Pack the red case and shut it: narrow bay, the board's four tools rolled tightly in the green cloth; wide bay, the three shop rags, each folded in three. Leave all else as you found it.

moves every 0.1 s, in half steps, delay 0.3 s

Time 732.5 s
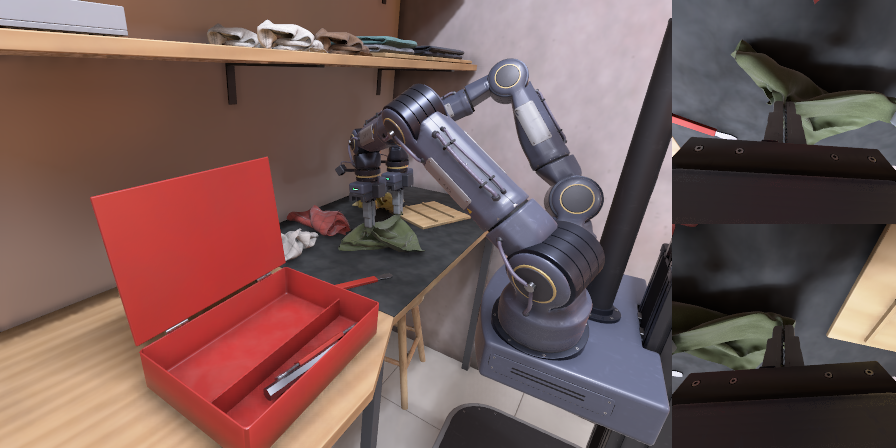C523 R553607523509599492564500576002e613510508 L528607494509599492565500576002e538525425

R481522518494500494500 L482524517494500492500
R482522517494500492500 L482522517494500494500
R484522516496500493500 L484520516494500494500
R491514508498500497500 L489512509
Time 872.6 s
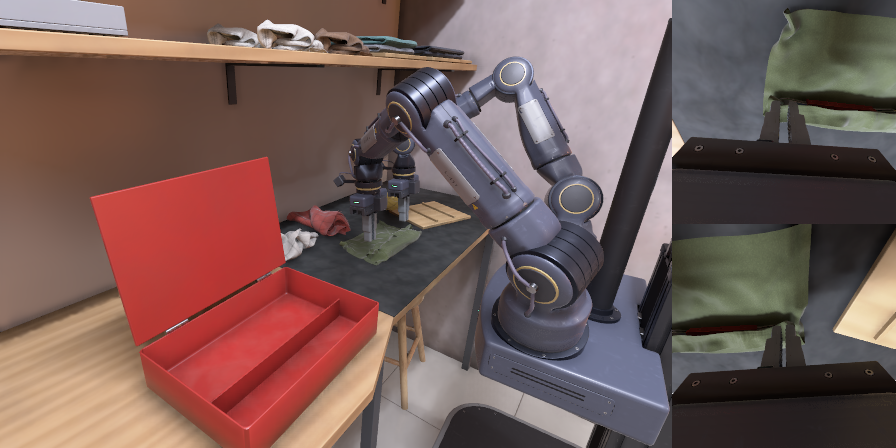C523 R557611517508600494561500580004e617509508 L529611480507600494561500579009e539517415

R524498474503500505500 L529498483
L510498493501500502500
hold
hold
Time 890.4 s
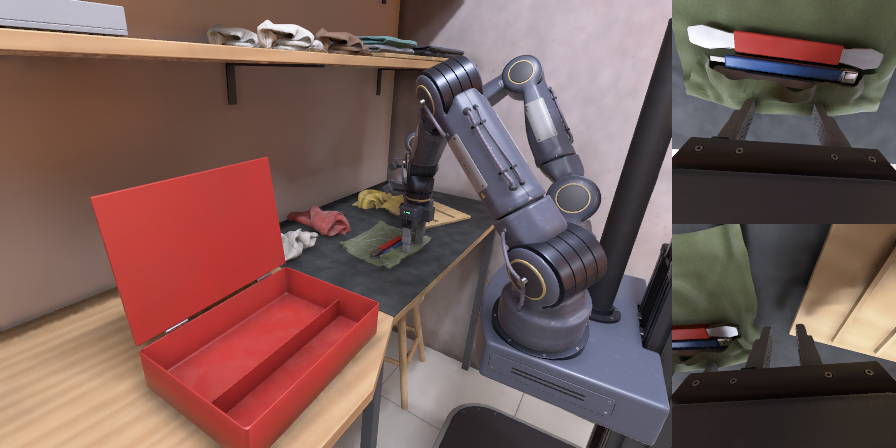C523 R569613531507600494561500580028e624508512 L558619486500600500561500580070e552513424

L513496487
L511486491
L507478493
L504472495
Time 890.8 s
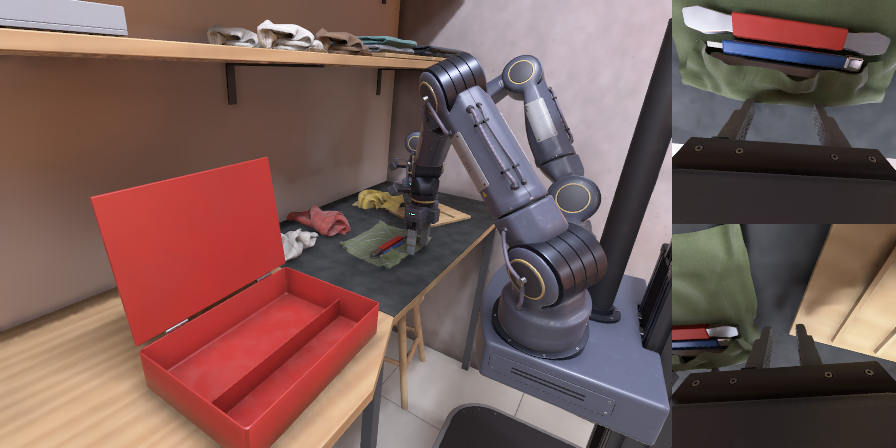C523 R569613531507600494561500580028e624508512 L561619484500600500561500579070e553512423

L501470497
L490472507498500497500
L478476517497500495500
L466478525496500493500
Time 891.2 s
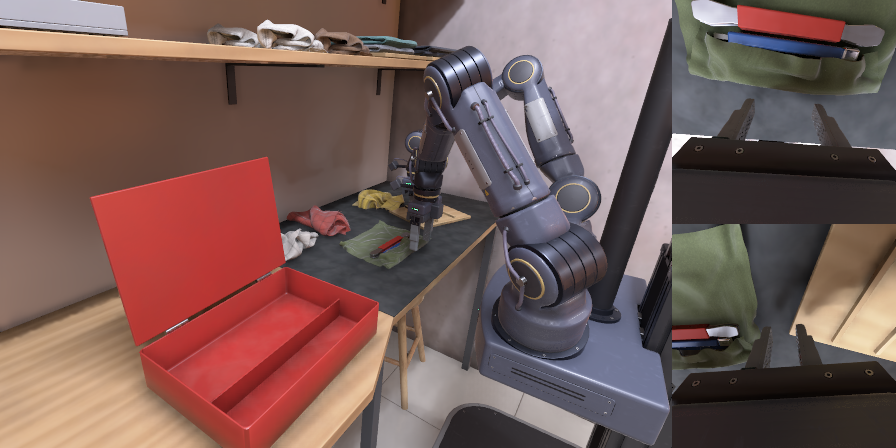C523 R569613531507600494561500580028e624508512 L562615483500600500561500580070e554510421

L463480525496500493500
L463480525496500493500
L466480525496500493500
L480486516
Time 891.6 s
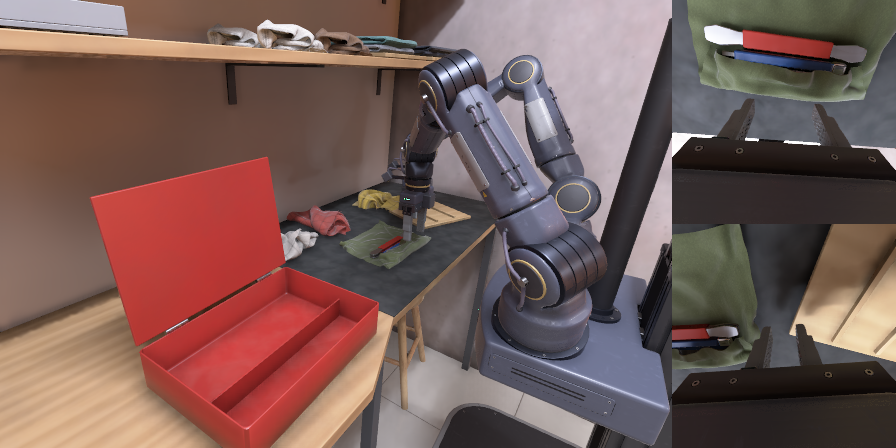C523 R569613531507600494561500580028e624508512 L557609487504600497561500580070e552511421

hold
hold
L501500497
L499500498
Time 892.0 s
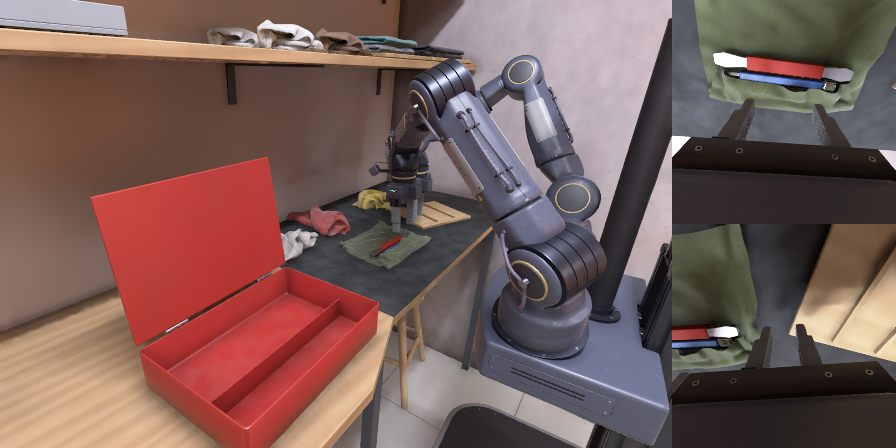C523 R569613531507600494561500580028e624508512 L551606492507600495561500579070e549515423

hold
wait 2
L492510506502500503500
L483524511504500507500
L478530515504500507500
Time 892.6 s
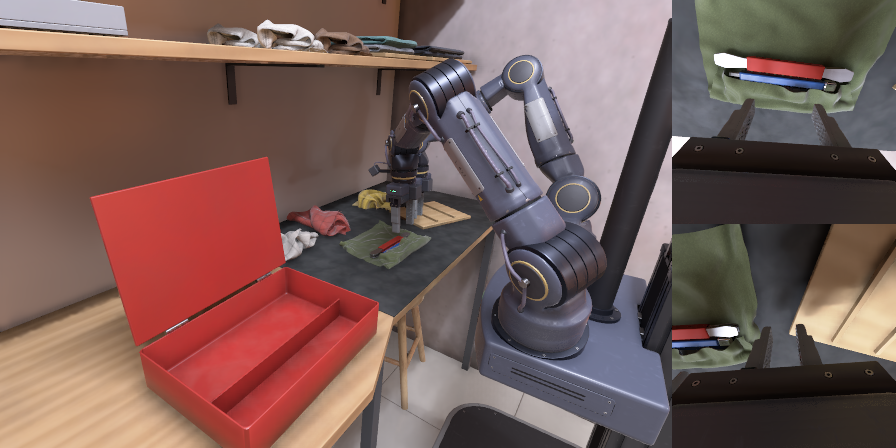C523 R569613531507600494561500580028e624508512 L551607492507600495561500579070e549515423

L478530515504500507500e487518513
L478530515506500506500
L482528512506500506500
L489522505
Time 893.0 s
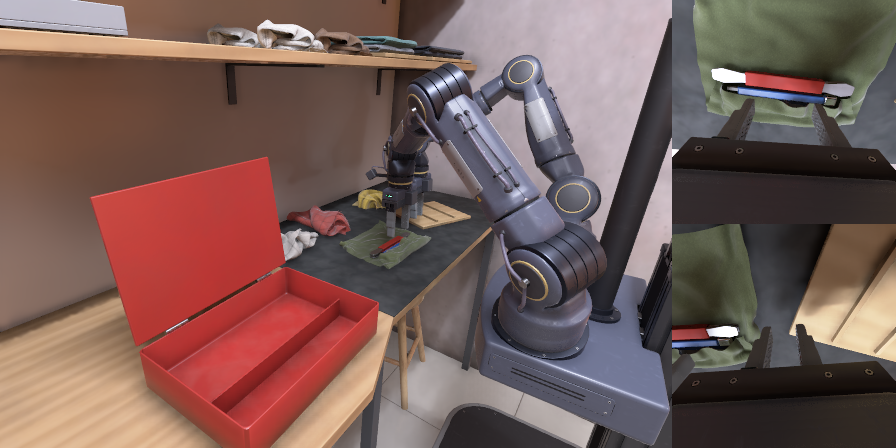C523 R569613531507600494561500580028e624508512 L548611494503600497561500579070e548516426

L497516502
L501516497
L501514497
L501508497
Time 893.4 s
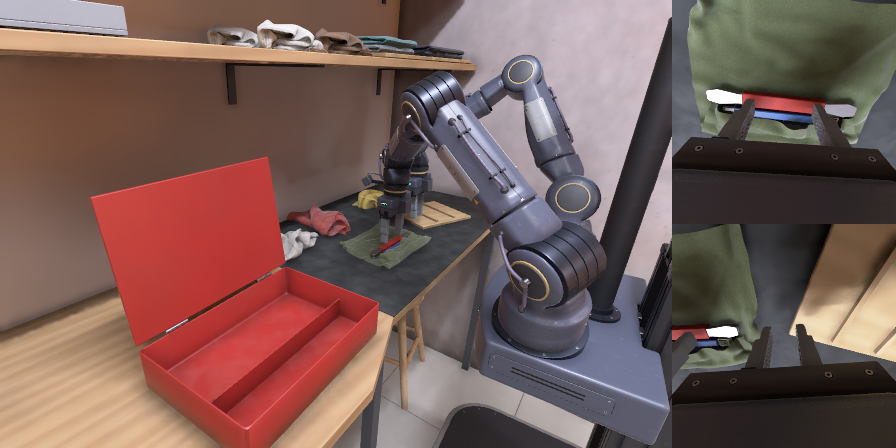C523 R569613531507600494561500580028e624508512 L544617497500600500561500580070e546519428

hold
L497498499
L492498503
L492498506
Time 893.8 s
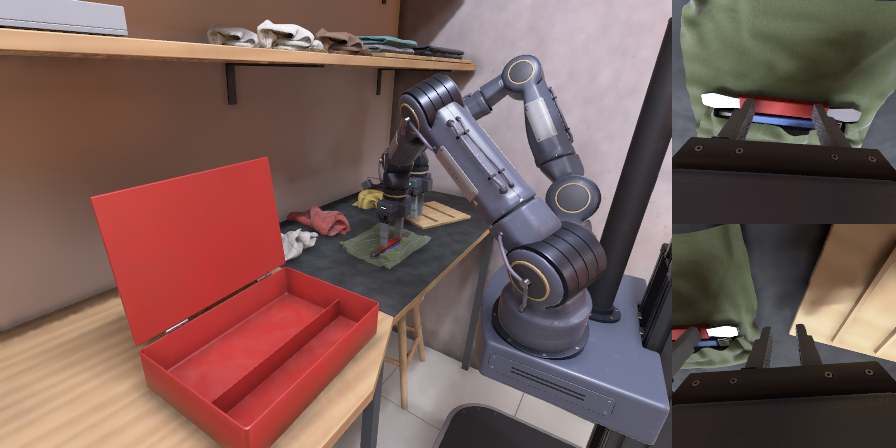C523 R569613531507600494561500580028e624508512 L544620497500600500561500579070e546521429

L492500506
L492498506
L491498504
L492500506
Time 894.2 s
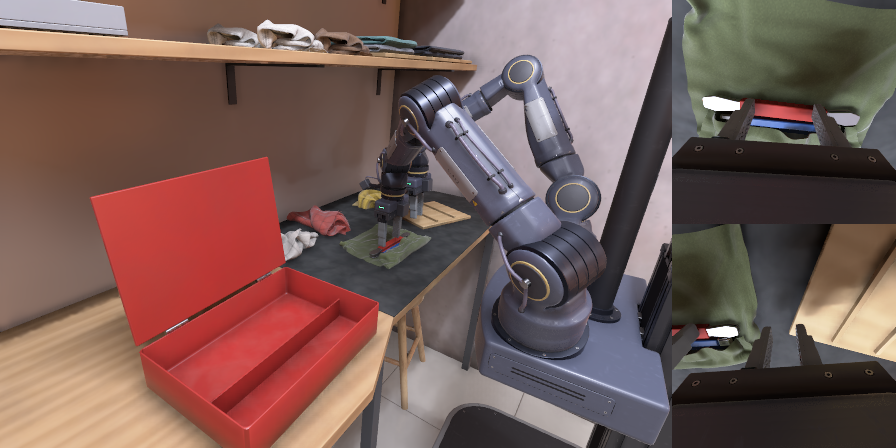C523 R569613531507600494561500580028e624508512 L543620497500600500561500580070e546521430

L492500506
hold
hold
hold
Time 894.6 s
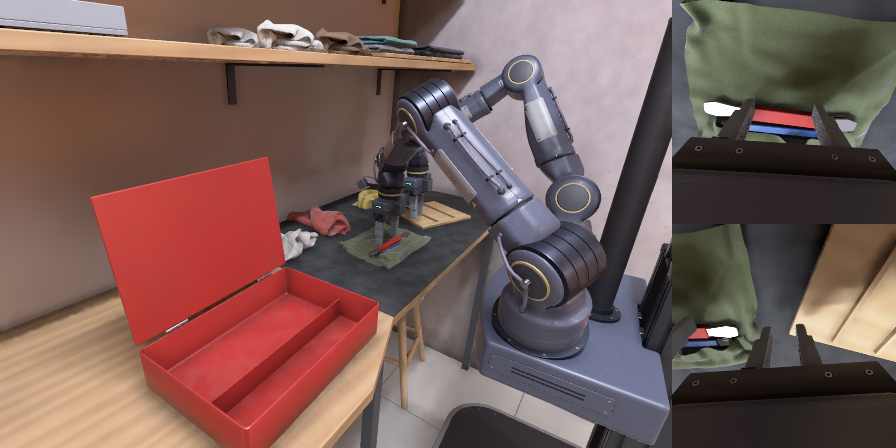C523 R569613531507600494561500580028e624508512 L541620499500600500561500580070e545523430

hold
L501492497
L501484497
L502478496
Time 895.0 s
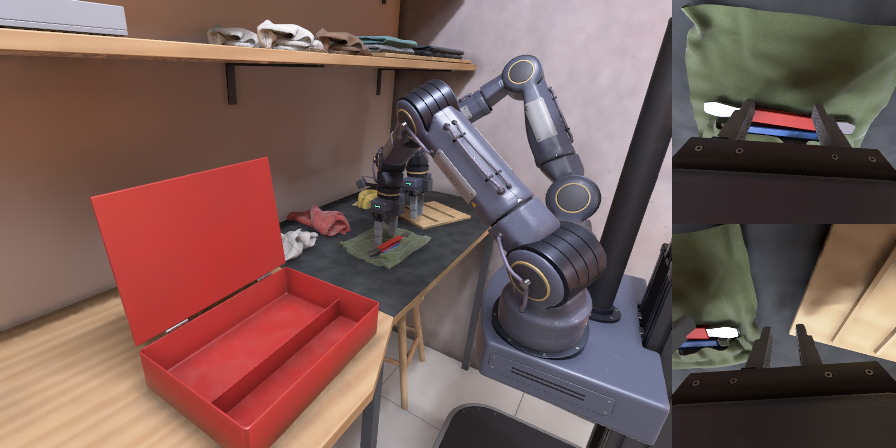C523 R569613531507600494561500580028e624508512 L541620500500600500561500580070e545523431

L507480496
L519486485
L532494476
L541496468
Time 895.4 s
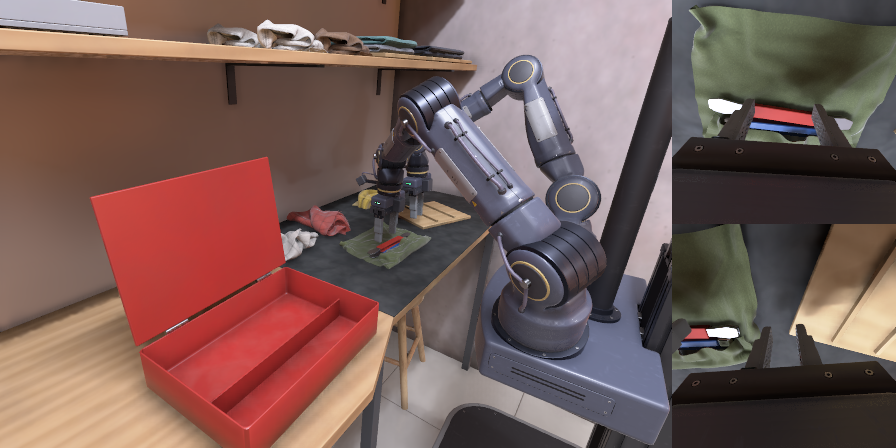C523 R569613531507600494561500580028e624508512 L541617499500600500561500580070e545522430

L546498464
L543500467
L539502469
L527508479
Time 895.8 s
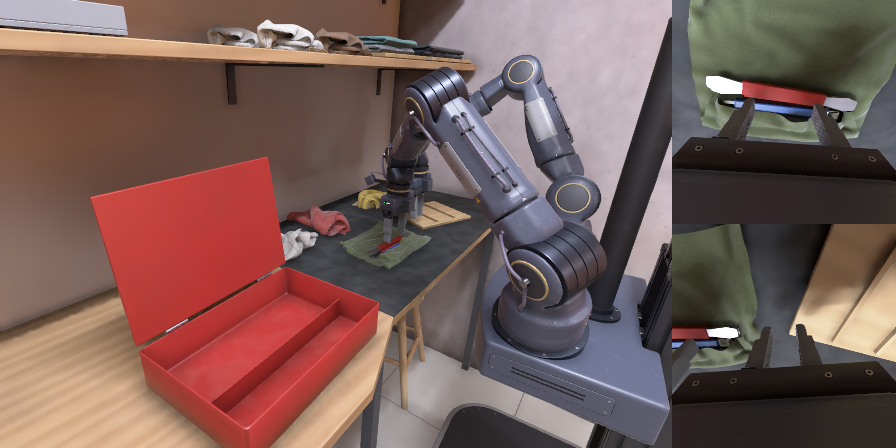C523 R569613531507600494561500580028e624508512 L547615494500600500561500579070e548518427

L512512489
L506516494
L504514495
L503508498
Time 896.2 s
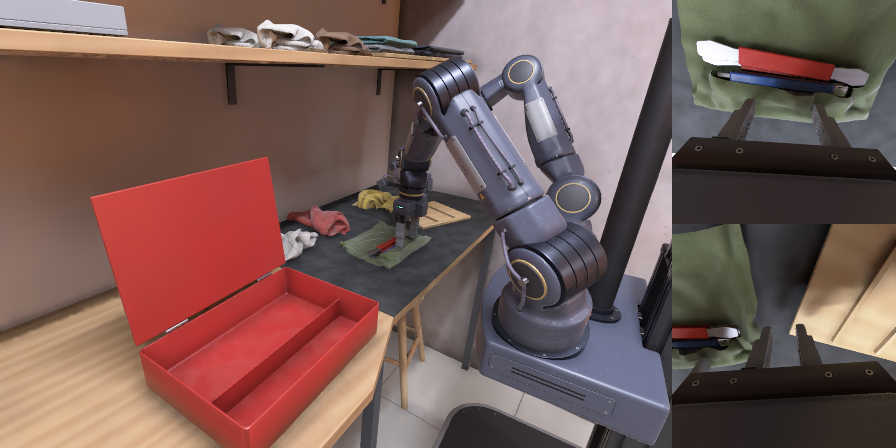C523 R569613531507600494561500580028e624508512 L554617489500600500561500580070e550514424

L502502499
hold
hold
L506502494
L512502489
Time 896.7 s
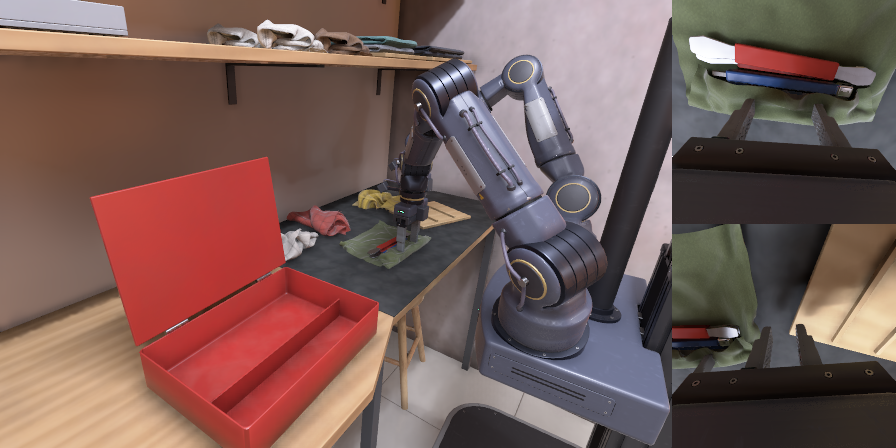C523 R569613531507600494561500580028e624508512 L555619489500600500561500580070e550515425

L515502487
L514500488
L513500487
L514500488
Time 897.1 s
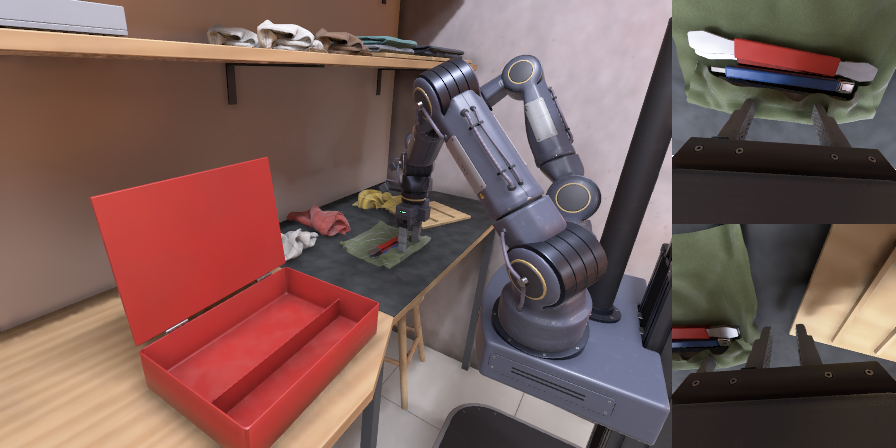C523 R569613531507600494561500580028e624508512 L556619488500600500561500580070e551514425

L514500488
L514498488
L514498488
L514498488
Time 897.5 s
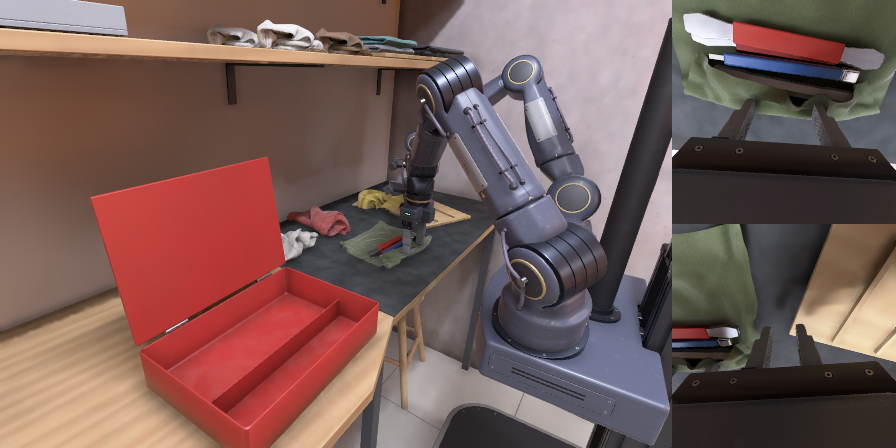C523 R569613531507600494561500580028e624508512 L559619486500600500561500579070e552513424

L512500489
L512500489
L514500488
L514498488
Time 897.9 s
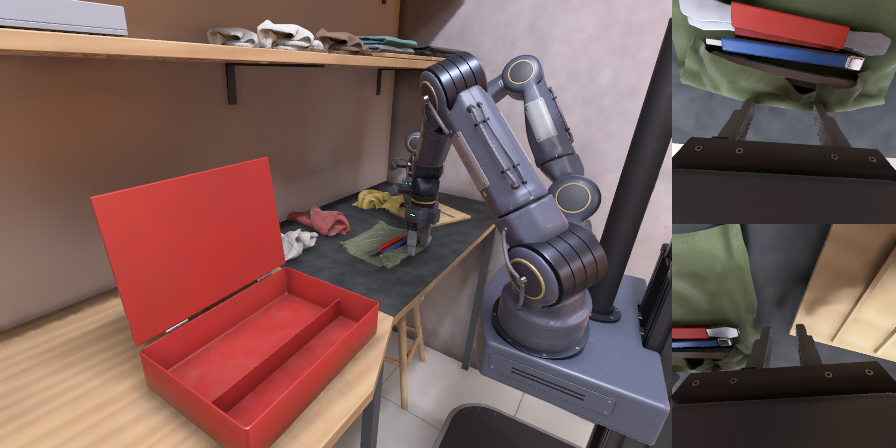C523 R569613531507600494561500580028e624508512 L561619484500600500561500580070e553512423

L514498488
L512496489
L511484491
L507472493e498492482
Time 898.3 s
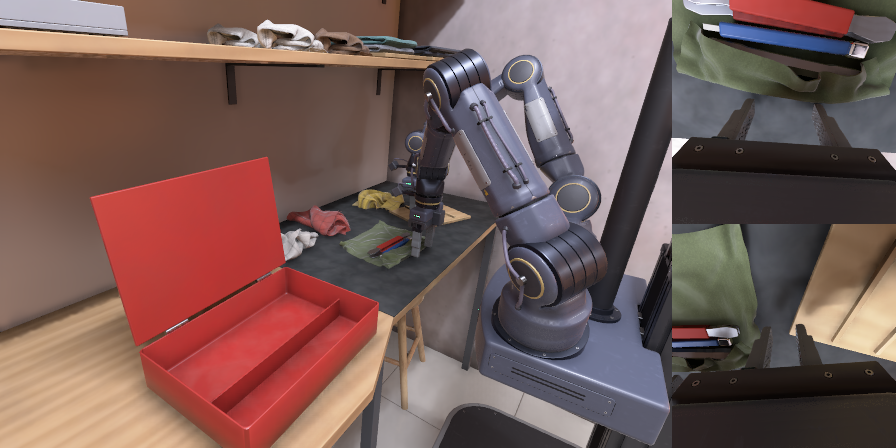C523 R569613531507600494561500580028e624508512 L564619482500600500561500579070e554510423

L506468494
L502468496
L493470504499500498500
L480476513497500495500
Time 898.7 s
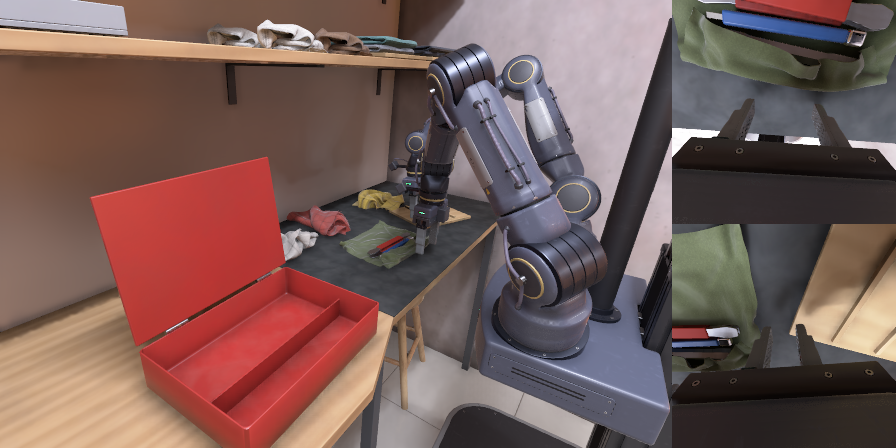C523 R569613531507600494561500580028e624508512 L566616481500600500561500579070e555509420

L468480521496500493500
L465482526494500492500
L463484527493500493500
L461484528493500493500
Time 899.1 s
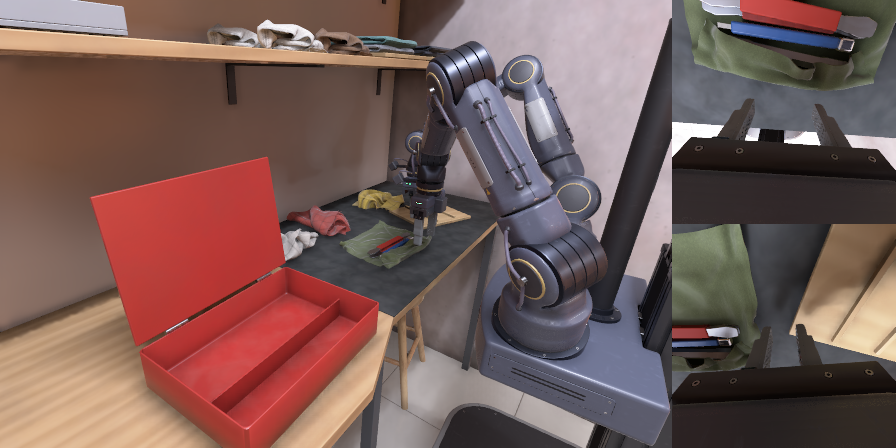C523 R569613531507600494561500580028e624508512 L563610482502600499561500580070e554508418

L463484527494500492500
L463484525494500492500
L477488516
L493496504
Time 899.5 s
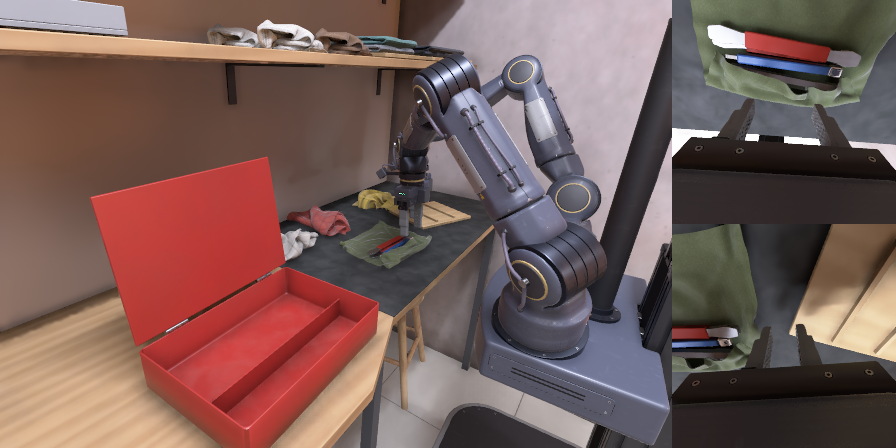C523 R569613531507600494561500580028e624508512 L555607489508599494561500580070e550513422

hold
L501500497
hold
hold
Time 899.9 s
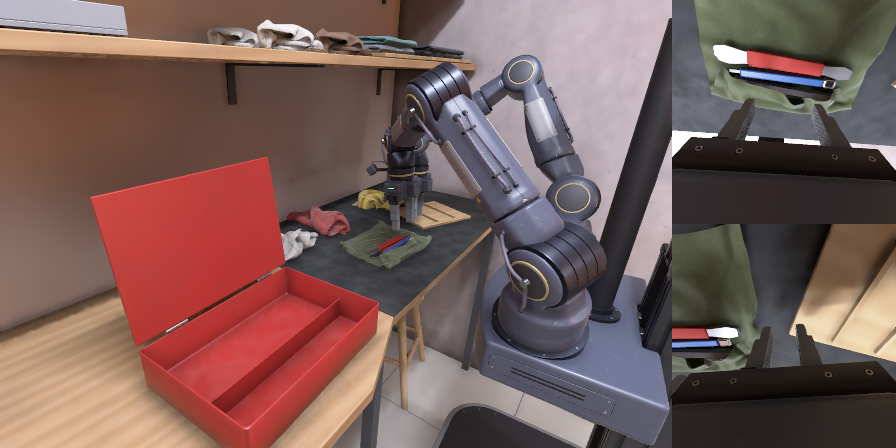C523 R569613531507600494561500580028e624508512 L551605492511599492561500580070e547516424

hold
L499502498503514501494
L499506498504530499488
L500508500506536498500
L500508500506536498483
L499508498506536501500
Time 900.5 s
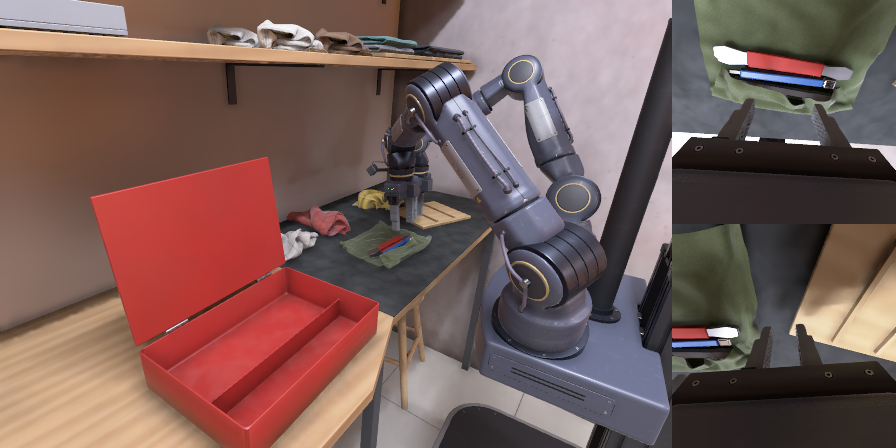C523 R569613531507600494561500580028e624508512 L551605492510599492564500577070e547516424

L499508498506538501494
L500508500506538501500
L500508500506536501494
L499508498506536501500
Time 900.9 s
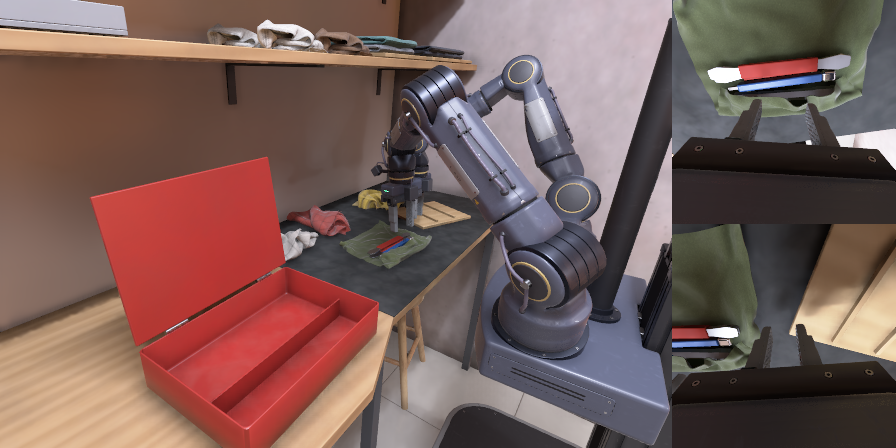C523 R569613531507600494561500580028e624508512 L551607492509599493581497558053e545517424

L501506497504536499494
L499508498504536499500e484514498
L500508500504536502494e484514498
L499508498504536502500e487510499
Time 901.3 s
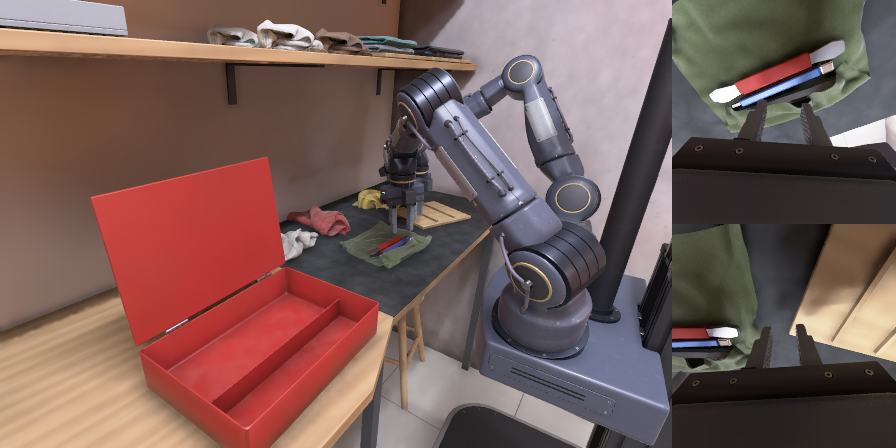C523 R569613531507600494561500580028e624508512 L550609492507600495594495534041e544519424

L502508499504538502494
L499508498503538501500
L500508500503538501495
L499508498504536502500
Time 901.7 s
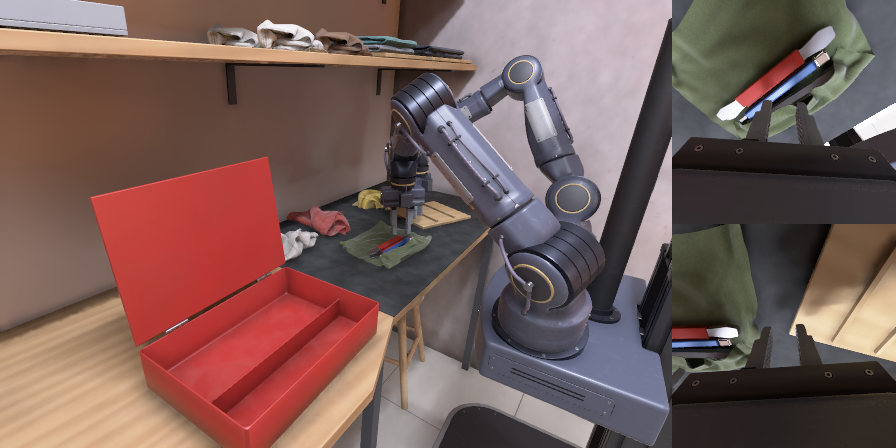C523 R569613531507600494561500580028e624508512 L550611492505600496600495507029e541521423

L499508498504536502494
L499508498504536502500
L500508500504536502496
L500508500504536502500
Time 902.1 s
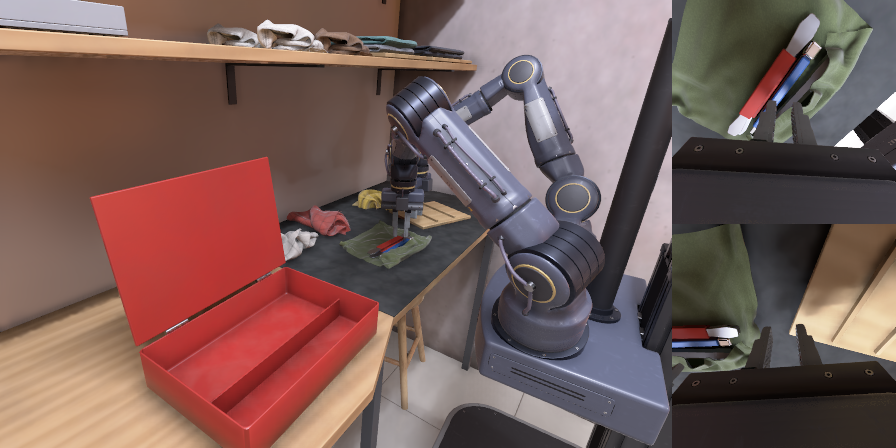C523 R569613531507600494561500580028e624508512 L550613493503600497598496480018e539522423

L500508500503536501494
L499508498501538502500
L499508498502534503500
L501504497502522503500
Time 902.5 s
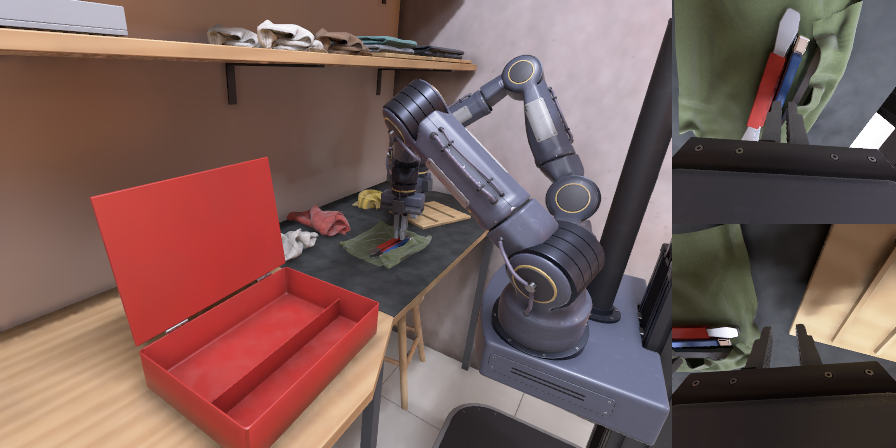C523 R569613531507600494561500580028e624508512 L550615493501600499589498455006e538523423

hold
hold
hold
hold
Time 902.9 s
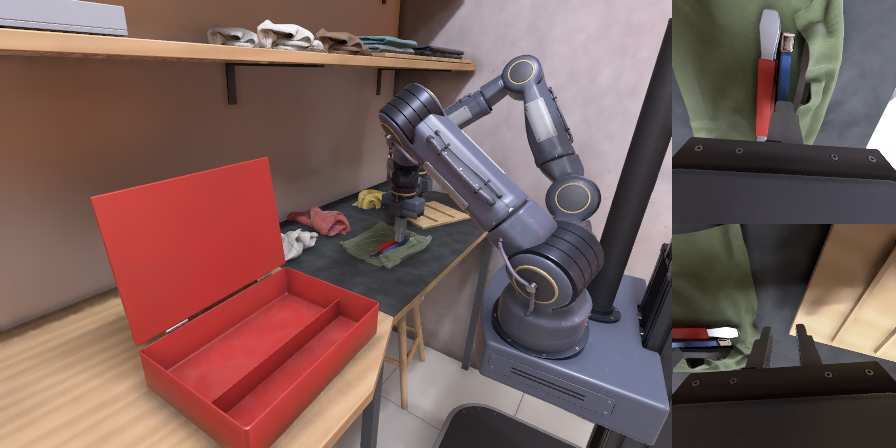C523 R569613531507600494561500580028e624508512 L549617493500600500577500436000e536525423

hold
L499498498
hold
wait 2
L501506497
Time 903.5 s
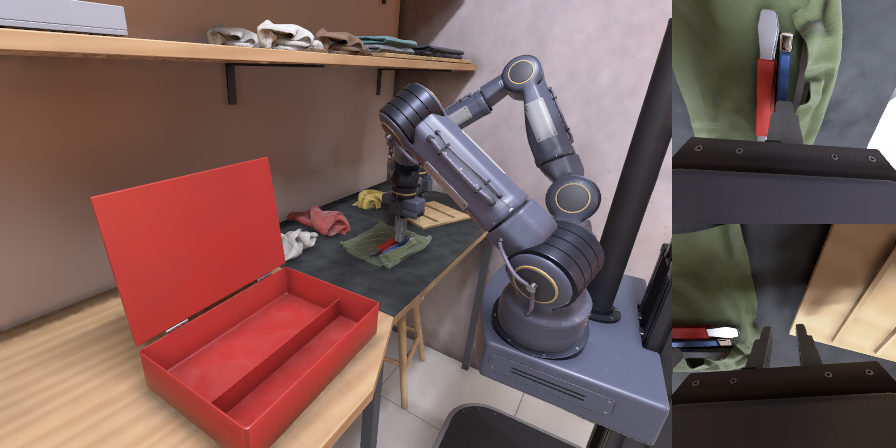C523 R569613531507600494561500580028e624508512 L549617493499600500576501435000e536525423

L501512497
L501514497
L502514499
L502510499
L501506497
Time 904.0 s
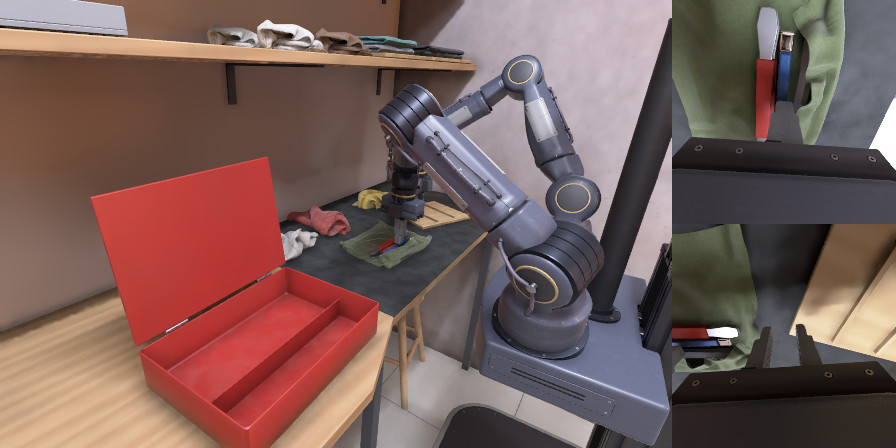C523 R569613531507600494561500580028e624508512 L549619493500600500576500435000e536525423

L501502497
L501504497
hold
hold
hold
